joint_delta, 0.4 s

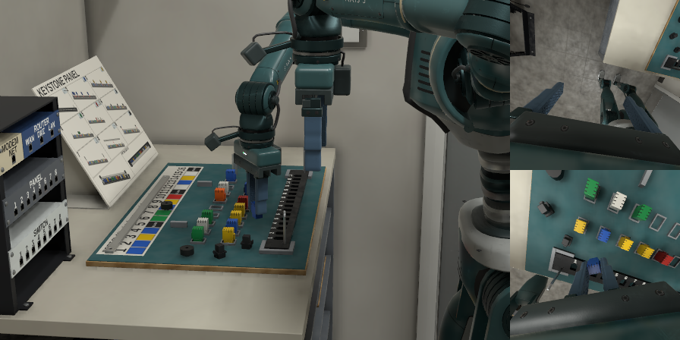R joints 98 26 -121 101 -89 62 40, 432 -100 953, 1 0 -100, 56 -83 0, 21. L joints -10 110 29 134 117 -89 51, 292 297 1180, 0 0 -100, 0 -100 0, 110. Torso joints 500. Base. Camera 216 1381 1487, 14 -95 -30, -99 -14 -2

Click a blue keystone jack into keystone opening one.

R497456496546476491145479 L504503505495508495498500 T495 B500500500
